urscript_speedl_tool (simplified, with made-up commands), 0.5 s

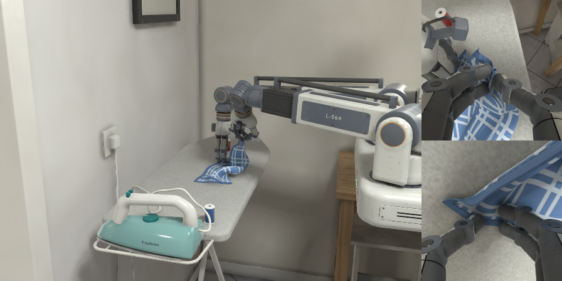R 46 553 1688, -2 100 -6, -26 -6 -97, 14, tips 0 -16 146, 12 15 147, -12 15 147. L 125 442 1592, 11 76 64, 87 23 -43, 0, tips 0 8 144, 12 -7 146, -12 -9 146. Camera 1451, 0 28 96, 100 0 0

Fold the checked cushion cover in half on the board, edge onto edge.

right: speedl(in_tool([-0.047, -0.008, 0.001, 0.03, 0.01, -0.20]), a=5)
right: rq_move(223)
right: set_thumb([0.000, 0.000, 0.000])
right: set_index([0.000, 0.000, 0.000])
right: set_middle([0.000, 0.000, 0.000])
left: speedl(in_tool([0.008, -0.016, 0.024, 0.00, 0.02, -0.01]), a=5)
left: rq_move(255)
left: set_thumb([0.000, 0.000, 0.000])
left: set_index([0.000, 0.000, 0.000])
left: set_middle([0.000, 0.000, 0.000])
